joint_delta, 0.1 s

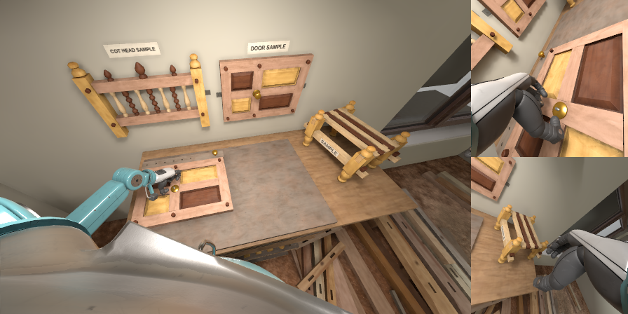R joints 120 87 -113 117 61 -56 45, 470 -426 417, 21 -2 -98, 97 -10 21, 58, tips 15 11 125, 21 84 126, 5 84 126. L joints -21 36 10 102 45 -47 -13, 340 413 70, 0 1 -100, -99 16 0, 31, tips 16 -15 107, 16 -78 108, 6 -43 74. Torso joints 511. Base. Head 19 50. Camera 93 25 703, 61 21 -77, 33 -95 0

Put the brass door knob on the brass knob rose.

R500500500500500500500501t500500500i500501500m500500500 L493508512524502482514499t500500500i500499500m500500500 E500500
